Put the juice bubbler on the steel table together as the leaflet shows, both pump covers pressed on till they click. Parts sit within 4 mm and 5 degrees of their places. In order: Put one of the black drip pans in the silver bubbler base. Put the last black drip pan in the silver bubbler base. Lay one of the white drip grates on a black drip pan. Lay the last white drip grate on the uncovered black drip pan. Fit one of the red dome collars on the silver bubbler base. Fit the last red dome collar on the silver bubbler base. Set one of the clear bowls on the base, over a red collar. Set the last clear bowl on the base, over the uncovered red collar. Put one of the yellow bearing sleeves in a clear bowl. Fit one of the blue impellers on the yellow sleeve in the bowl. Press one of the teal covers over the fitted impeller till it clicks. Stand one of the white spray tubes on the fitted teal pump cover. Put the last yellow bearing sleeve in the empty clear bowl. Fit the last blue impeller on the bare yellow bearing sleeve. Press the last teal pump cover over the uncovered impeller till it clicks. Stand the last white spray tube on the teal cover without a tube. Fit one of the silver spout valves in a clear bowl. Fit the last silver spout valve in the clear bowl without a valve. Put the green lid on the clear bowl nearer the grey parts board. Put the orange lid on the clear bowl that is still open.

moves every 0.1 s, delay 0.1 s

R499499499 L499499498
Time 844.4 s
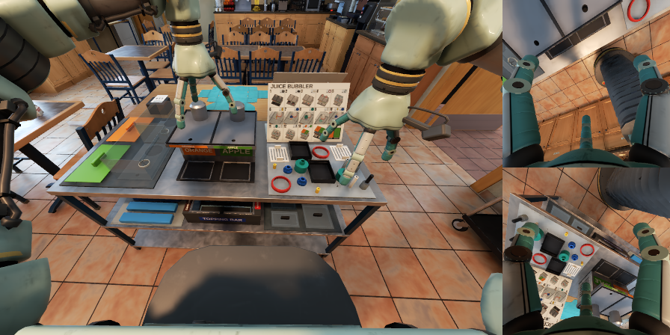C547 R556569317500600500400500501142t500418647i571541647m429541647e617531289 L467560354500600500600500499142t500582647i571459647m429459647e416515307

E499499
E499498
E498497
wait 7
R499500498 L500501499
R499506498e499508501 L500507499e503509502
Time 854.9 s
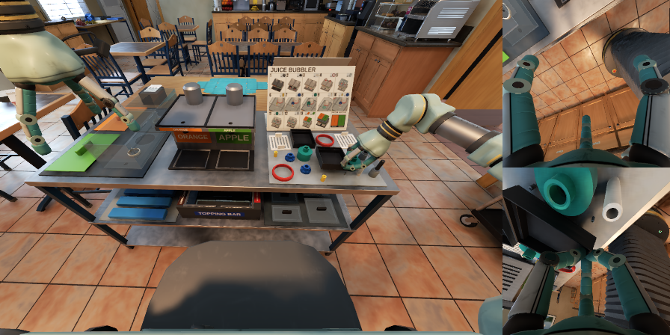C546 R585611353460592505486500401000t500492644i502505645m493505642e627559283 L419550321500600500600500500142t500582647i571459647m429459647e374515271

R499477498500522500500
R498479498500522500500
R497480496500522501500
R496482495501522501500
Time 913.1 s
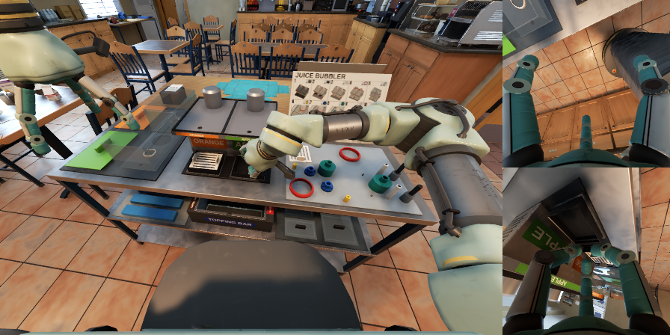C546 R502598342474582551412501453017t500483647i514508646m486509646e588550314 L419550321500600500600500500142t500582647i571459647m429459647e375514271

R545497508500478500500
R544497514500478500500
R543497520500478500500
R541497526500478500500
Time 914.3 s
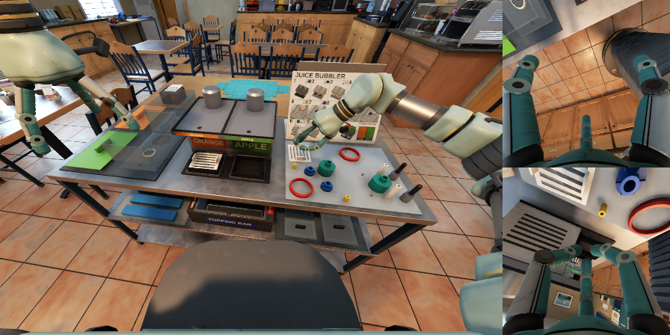C546 R545596367445582514474499403017t500483647i514508646m486509646e613555298 L419550321500600500600500500142t500582647i571459647m429459647e375514271

R519521518501489500500
R511523510
R506521504501498499500
R502513501
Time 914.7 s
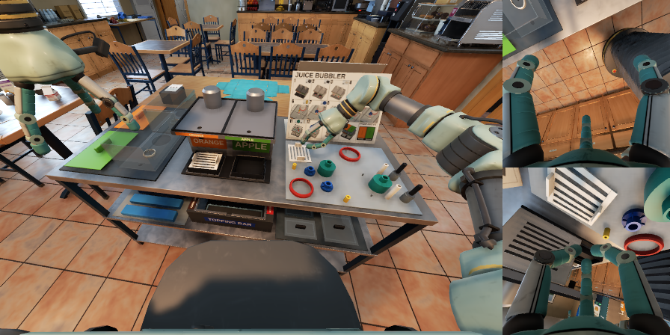C546 R552603374443582505490500400017t500483647i514508646m486509646e607557303 L419550321500600500600500500142t500582647i571459647m429459647e375514271

hold
R500501499500500500500
hold
hold
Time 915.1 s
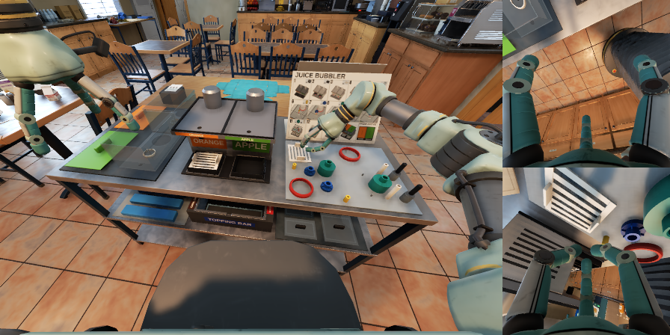C546 R553607375443582505491500400017t500483647i514508646m486509646e606559304 L419550321500600500600500500142t500582647i571459647m429459647e375514271

hold
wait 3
R500509499
R501520499
R501530498
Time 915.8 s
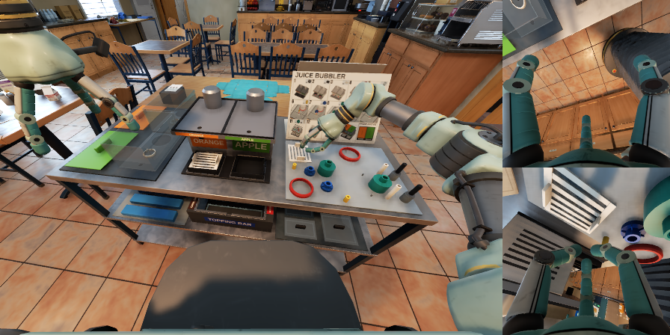C546 R553609375443582505491500400017t500483647i514508646m486509646e606559304 L419550321500600500600500500142t500582647i571459647m429459647e375514271

R501530499
R500528498
R500523499
R500514498
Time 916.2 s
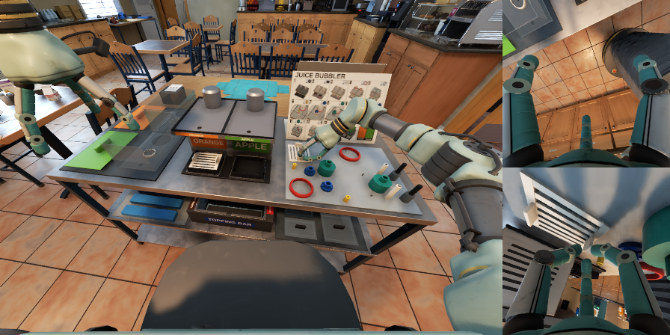C546 R553620375443582505491500400017t500483647i514508646m486509646e606565304 L419550321500600500600500500142t500582647i571459647m429459647e375514271

hold
hold
R499499499t500505500i498498501m502498501
Ri497498501m503498501
Rt500505500i497497500m504497500
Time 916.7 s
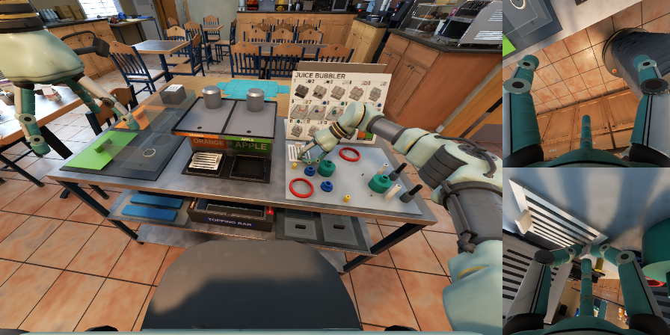C546 R553622375443582505491500400015t500484647i512508646m486508646e605567304 L419550321500600500600500500142t500582647i571459647m429459647e375514271

Rt500505500i496497500m505497500
Rt500501500i495496500m505497500
Rm501499499
Rt500502499m502498499
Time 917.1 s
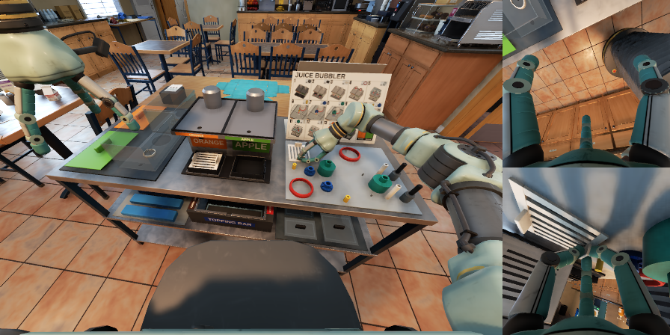C546 R553622375443582505491500400007t500488648i509506648m490506648e605567304 L419550321500600500600500500142t500582647i571459647m429459647e375514271

Rt500514493i487491491m514491491
Rt500524486i476485480m525485481
Rt500530480i470481470m531481472
Ri471481472m528481474
hold
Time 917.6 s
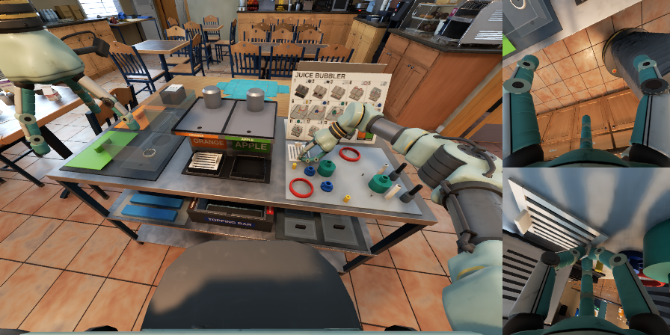C546 R553622375443582505491500400000t500490647i505505646m495505645e605567304 L419550321500600500600500500142t500582647i571459647m429459647e375514271

Rt500527482i472480473m527481475
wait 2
R501488499
R501477499500501501500
R500467498500505501500t500527481i473480473m529481473
R500467497500511500500
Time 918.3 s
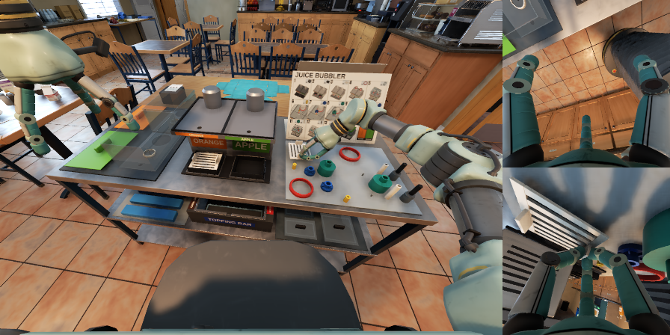C546 R553618375443582506490500400000t500490647i505505646m495505645e606566304 L419550321500600500600500500142t500582647i571459647m429459647e375514271

R500467497500517500500
R500468497500521500500
R499470496500522500500
R497473494500523500500
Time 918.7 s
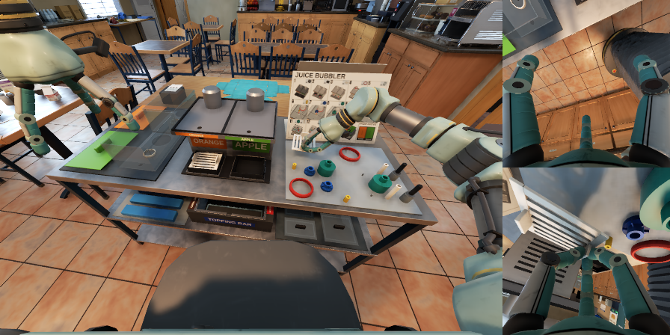C546 R553607375445582517470500405000t500490646i505505646m495505645e611561300 L419550321500600500600500500142t500582647i571459647m429459647e375514271

R495477492500523500500i473479473
R493480489500523501500
R492484485500523501500
R490487482500523500500
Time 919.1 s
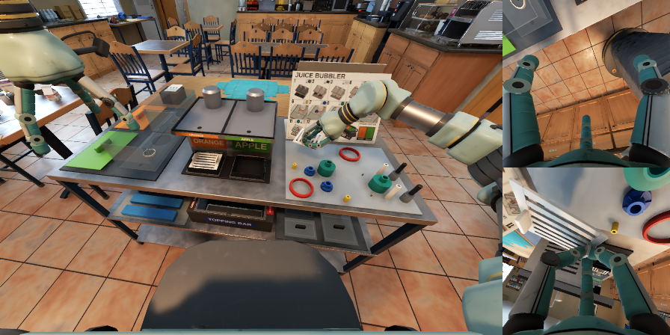C546 R551599373452582532445500417000t500490646i505505646m495505645e617557295 L419550321500600500600500500142t500582647i571459647m429459647e375514271

R488491479500523500500e506489493
R485495477500523500500e502489497
R484497475500523501500e499492500
R483498474499523501500i474478473e496496504
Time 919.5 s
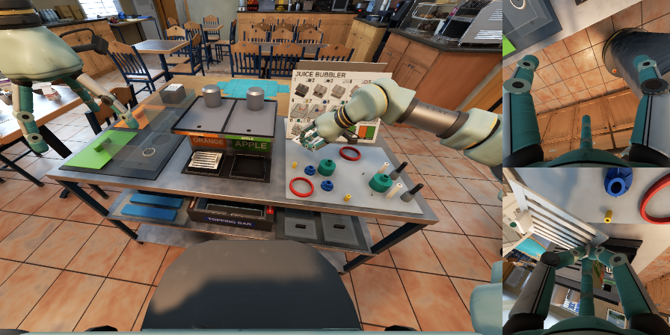C546 R547595366463582544423500436000t500490646i505505646m495505645e620552292 L419549321500600500600500500142t500582647i571459647m429459647e375514271

R482499473499523500500e491495509
R482501473499523500500e488494512
R482500473500523500500
R482500473500523500500
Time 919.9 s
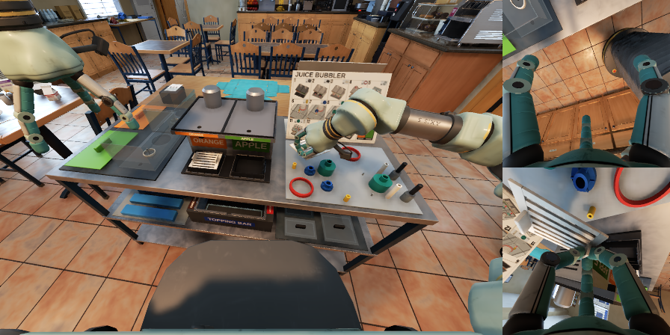C546 R541596357477582552409500460000t500490646i505505646m495505645e618551294 L419549321500600500600500500142t500582647i571459647m429459647e375514271

R482500473500523500500
R482500474500523500500
R483500474500523500500
R483500474499523500500
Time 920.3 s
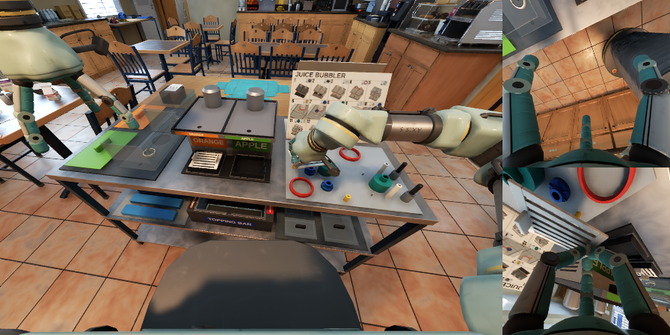C546 R535596348492582557401500487000t500490646i505505646m495505645e610547300 L419549321500600500600500500142t500582647i571459647m429459647e375514271

R484500476499521500500
R486500479500518500500
R492499487500512500500t499528481i474477473
R497499493
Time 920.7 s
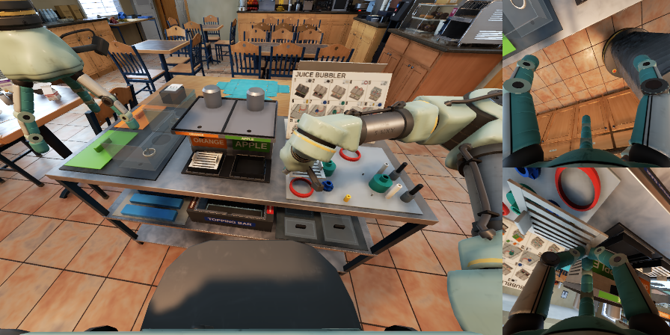C546 R530597340506582557401499512000t500490646i505505646m495505645e598542308 L419549321500600500600500500142t500582647i571459647m429459647e375514271

hold
hold
hold
Rt499528481i475477474
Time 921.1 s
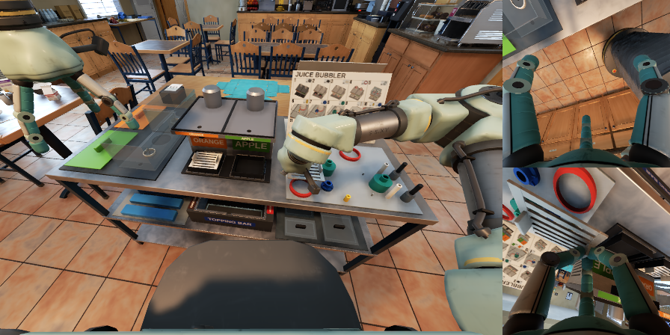C546 R530597339508582556401499515000t500490646i505504646m495505645e595542310 L419549321500600500600500500142t500582647i571459647m429459647e375514271

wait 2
R492500502501500499500
R482502506501500498500
R470505510502501497500
R463507513502501497500
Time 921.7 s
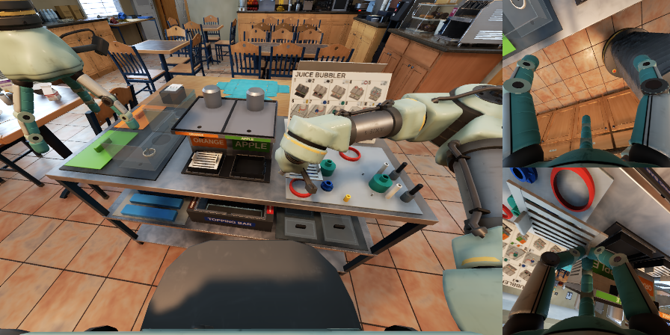C546 R527597341509582557401500515000t500490647i505504646m495505645e591541311 L419549321500600500600500500142t500582647i571459647m429459647e375514271

R456508516503501497500e447499517
R451509517503501496500t499528481m528480472e441501516
R447509519504501496500t499528481i476477475
R446510520503501496500t499528481
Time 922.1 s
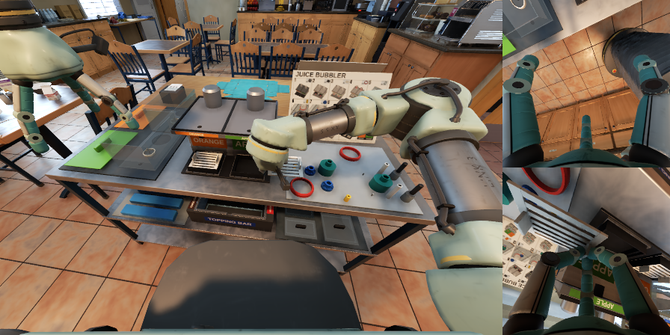C546 R513600346513580559401504516000t500490647i505504646m495505645e574541317 L419549321500600500600500500142t500582647i571459647m429459647e375514271

R450512522503500497500t499528481
R456513524502500498500t499528481
R465514523t499528481
R472513522t499528481
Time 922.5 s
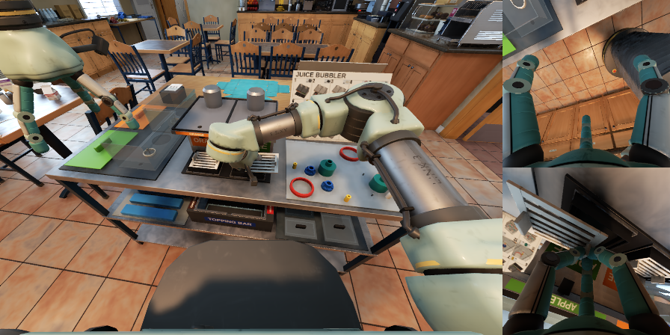C546 R495605355517577561402508517000t500490647i506504646m495505645e553545320 L419549321500600500600500500142t500582647i571459647m429459647e376514271

R480510518501500500500t499528481
R486507514t499528481i477477476
R492503507t499528481
Rt499528481
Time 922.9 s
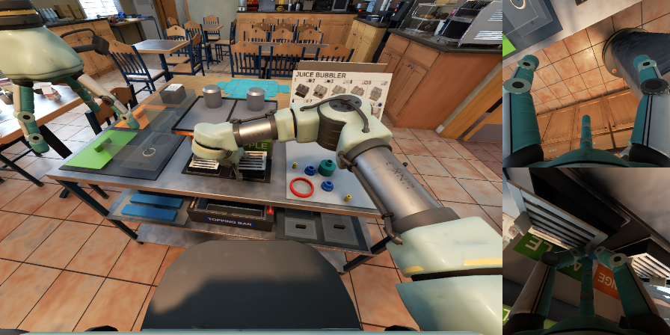C546 R486609362518577561402509518000t500490647i506504646m495505645e544550320 L419549321500600500600500500142t500582647i571459647m429459647e376514271

R500499499t499528481
Rt499528481
Rt499528481
Rt499528481
Rt499528481m528479471
Rt499528481i477477477
Rt499528481
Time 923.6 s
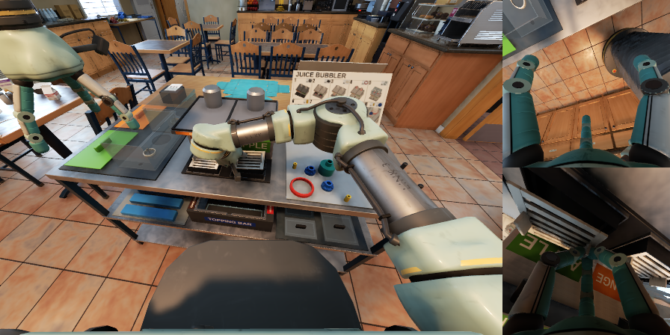C546 R485610363518577562402508518000t500490647i506504646m495505645e543550320 L419549321500600500600500500142t500582647i571459647m429459647e376514271

Rt499528481i478477477
Rt499528481
Rt499528481
Rt499528481
R501499499t499528481
R502501500499500501500t499528482
R503503500t498528482i478477478
R503504500t498528481
R502505500500499501500t498528481
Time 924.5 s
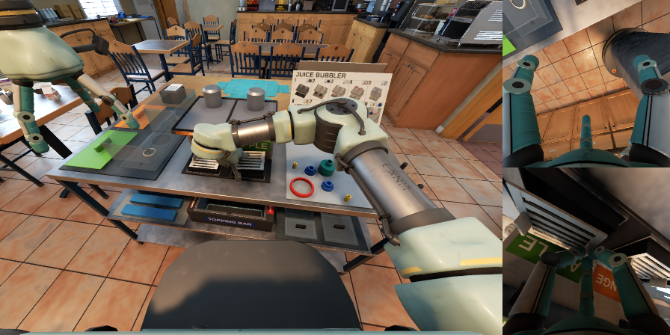C546 R485611363517577561402508518000t500490647i506504646m495504645e544551321 L419549321500600500600500500142t500582647i571459647m429459647e376514271

R501505499t498528481i478478478
R501505498t499528481
R499503496t499528481
R498501496t499528481m528479471
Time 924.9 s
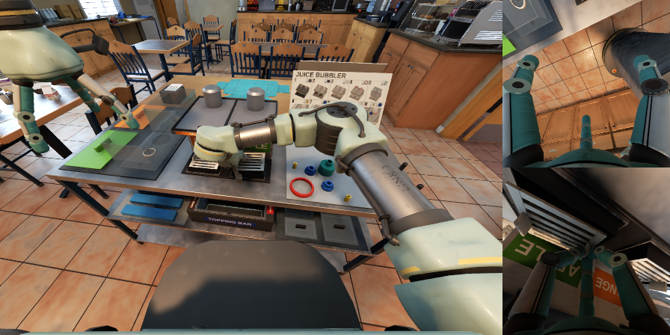C546 R485613363516578561402507517000t500490647i506504646m496504645e545553321 L419549321500600500600500500142t500582647i571459647m429459647e375514271

R498501497498500503500t499528481
R501502500496500505500t499528481i479478479
R504503501494500507500t499528481
R504502501495500507500t499528481m527478471
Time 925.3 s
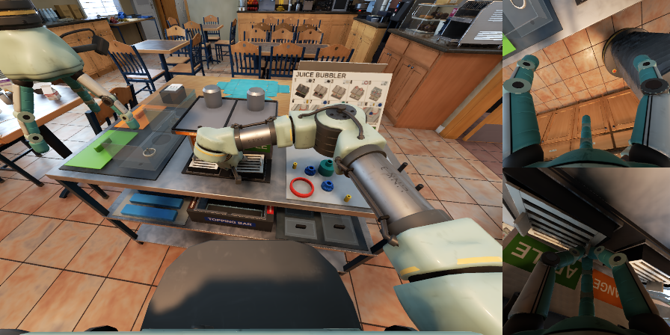C546 R485614362514579559402505517000t500490647i506504646m496504645e546555321 L419549321500600500600500500142t500582647i571459647m429459647e376514271

R503502501t499528481
R502502500t499528481
Rt499528481
Rt499528481
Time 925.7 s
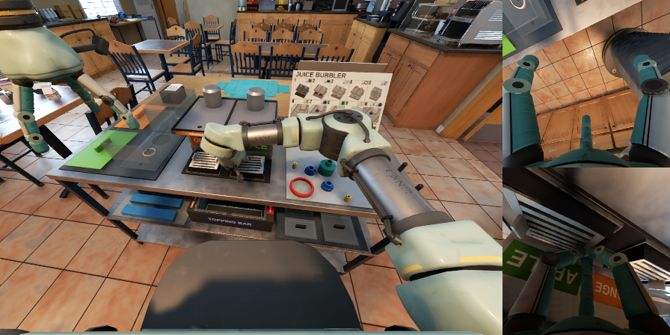C546 R485615363509582556401500517000t500490647i506504646m496504645e549557321 L419549321500600500600500500142t500582647i571459647m429459647e375514271

Rt499528481m527478470
Rt499528481
R501499499t499528481i479479480
Rt499528481
Rt499528481
Rt499528481
Rt499528481
Rt499528481i480479480m527477470
R501497499t499528481
R501492498502500497500
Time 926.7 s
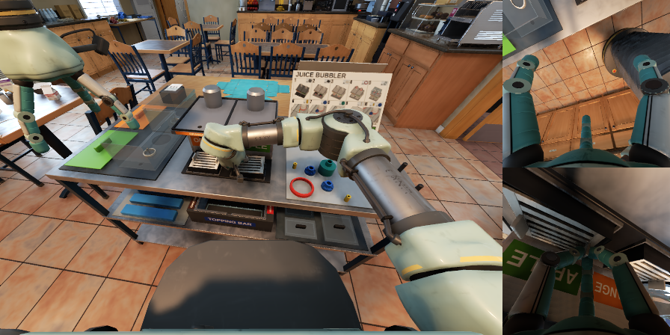C546 R485615363509582556401500517000t500490647i506504646m496504645e549557321 L419549321500600500600500500142t500582647i571459647m429459647e376514271

R501486498504500495500
R501482498506500493500
R502483498505500494500
hold
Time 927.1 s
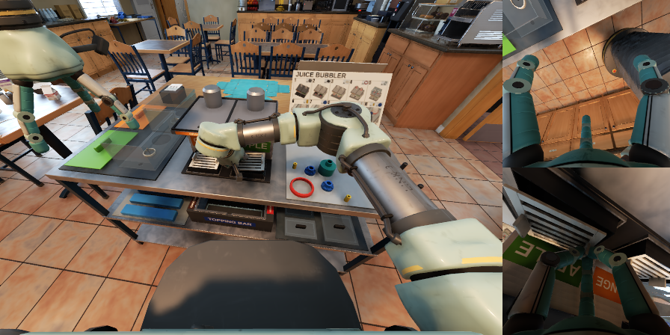C546 R485611363514579559402505517000t500489647i507503646m496504645e547553321 L419549321500600500600500500142t500582647i571459647m429459647e375514271

hold
R501498499
hold
Rt499528481i480480481m526477470
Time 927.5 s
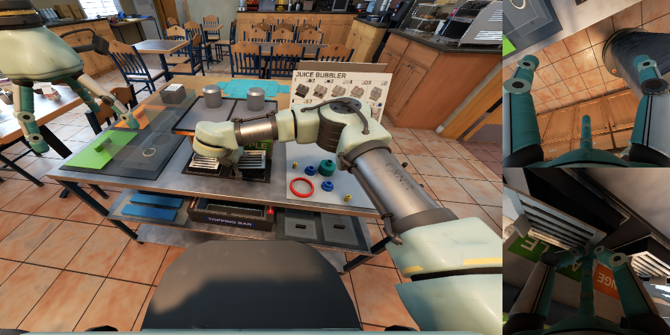C546 R486610363516578561402507517000t500489647i507503646m496504645e545551321 L419549321500600500600500500142t500582647i571459647m429459647e375514271

hold
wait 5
R500501500501502501500
R500503500501503502500t499529481i481480482m526476470
R499505500501503502500
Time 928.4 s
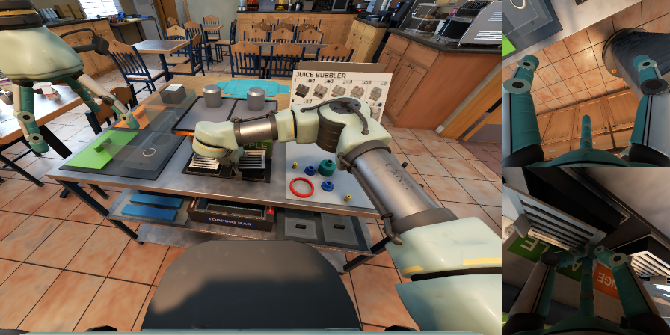C546 R485610363516578561402506518000t500489647i507503646m496504645e545551321 L419549321500600500600500500142t500582647i571459647m429459647e375514271

R500505500501502502500
R500506500
R501506499
R499504497
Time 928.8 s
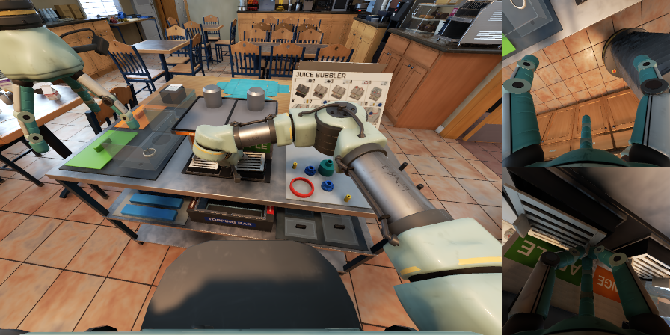C546 R485612363516577561402504521000t500489647i507503646m496504645e544553321 L419549321500600500600500500142t500582647i571459647m429459647e375514271

R498501496
R498501497498500502500
R500501499496500504500
R503502500495500507500
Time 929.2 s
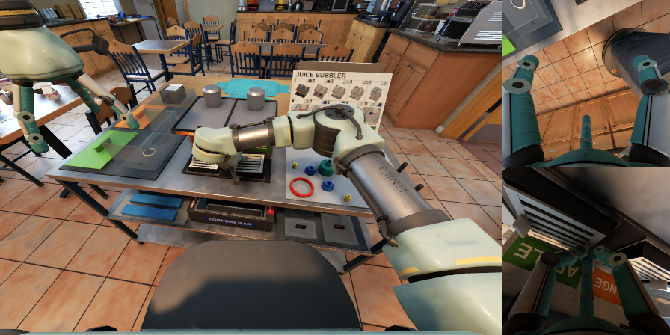C546 R484614362515578560402503521000t500489647i507503646m496504645e544554321 L419549321500600500600500500142t500582647i571459647m429459647e376514271

R504502501495500507500t499529480i482481483m525475469
R504503501496500506500
R502503500
R502502499
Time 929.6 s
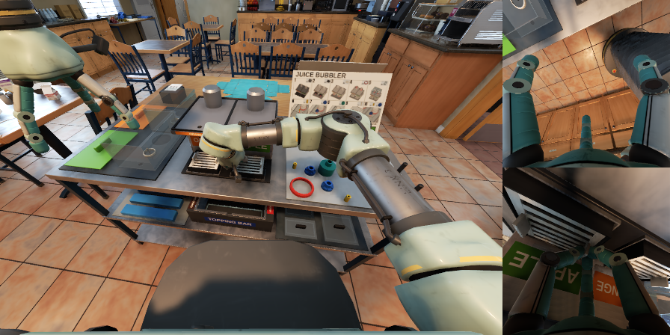C546 R485615363509583556402497521000t500489647i507503646m496504645e548557321 L419549321500600500600500500142t500582647i571459647m429459647e375514271

hold
R501498499
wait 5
Rt500517491i489490493m516484485
Rt500502499i499499499m502498499
Rt500499500i501501500m499501500
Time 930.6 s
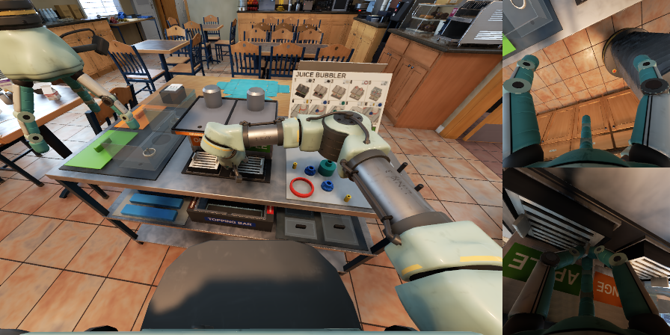C546 R485615363509583555402497521001t500489647i507504647m496504645e549558321 L419549321500600500600500500142t500582647i571459647m429459647e375514271

Rt500498500i502501500m498501500
Rt500497499i503501499m497501499
Rt500494499i508504500m494502500
Ri509504500m493502501
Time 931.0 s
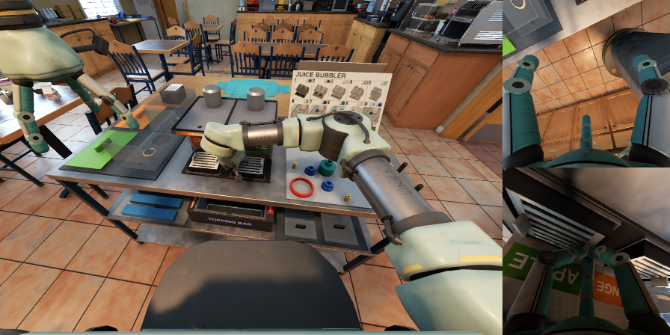C546 R485615363509583555402497520006t500485647i508505646m493506645e549558321 L419549321500600500600500500142t500582647i571459647m429459647e375514271

Rt500498500i510505501m493502501
Ri510505502
Rt500501500i510505503m498501501
Ri510505504
Ri510505505
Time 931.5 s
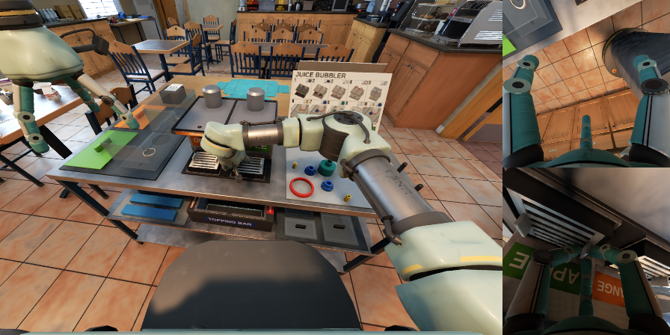C546 R485615363509583556402497521017t500482647i512507644m485509647e549558321 L419549321500600500600500500142t500582647i571459647m429459647e375514271

R500499498i511505505
R500497498i511505505
R500497498i511506505
Ri511506505
hold
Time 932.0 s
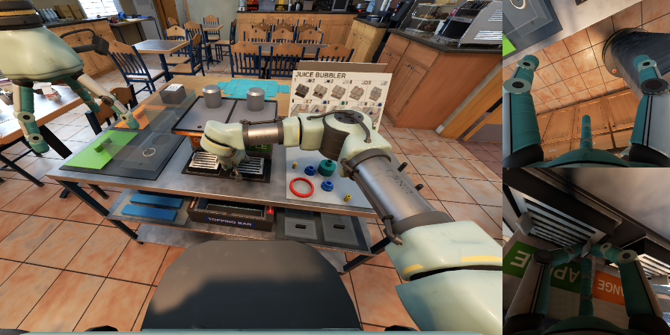C546 R485614363509583556402497521018t500482647i515508646m485509647e549557321 L419549321500600500600500500142t500582647i571459647m429459647e375514271

hold
hold
R499492493i509505504
R498483487
R497471479
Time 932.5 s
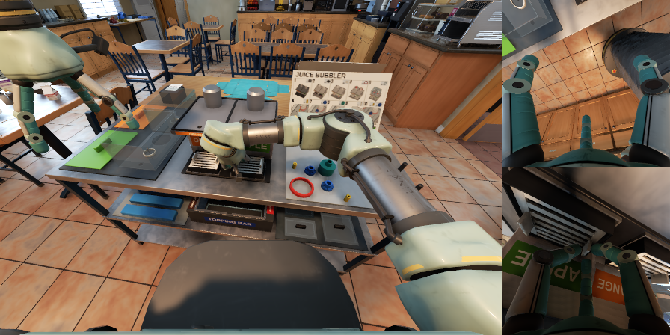C546 R485613363509583556402497521020t500482647i516509647m485509647e549557321 L419549321500600500600500500142t500582647i571459647m429459647e375514271

R499465475500500500500t500496500i501501499m496502500
R511464470497499500500t500488500i504503497m489506500
R525469469494498500500t500480500i510506497m480511500
R542477470491498501500t500476500i517510498m470516499
